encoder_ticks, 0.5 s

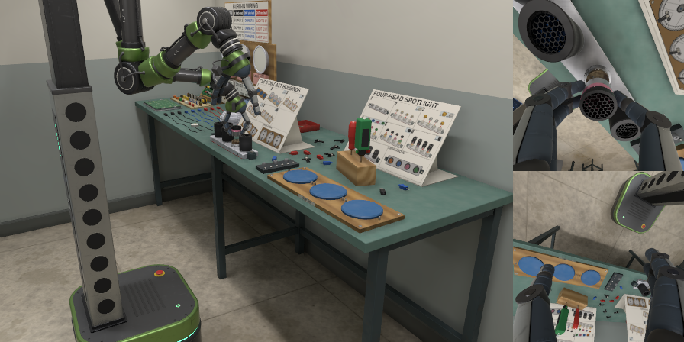R joints 55 -10 135 0 -90 -170, 280 -479 1128, 4 14 -99, -46 88 10, 126, tips 0 -75 146, 12 74 147, -12 74 147. L joints -14 6 75 23 -47 144, 537 79 887, 0 0 -100, 77 -63 0, 36, tips 0 27 145, 12 -27 147, -12 -26 146. Torso joints 826. Base. Camera -251 -1620 1380, 43 83 -34, 88 -47 -2
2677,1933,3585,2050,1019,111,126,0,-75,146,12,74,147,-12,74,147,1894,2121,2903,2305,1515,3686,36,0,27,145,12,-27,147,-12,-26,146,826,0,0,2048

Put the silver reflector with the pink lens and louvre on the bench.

2677,1933,3585,2050,1019,112,126,0,-75,146,12,74,147,-12,74,147,1761,2151,2923,2219,1493,3824,22,0,22,144,12,-21,146,-12,-22,145,826,0,0,2048
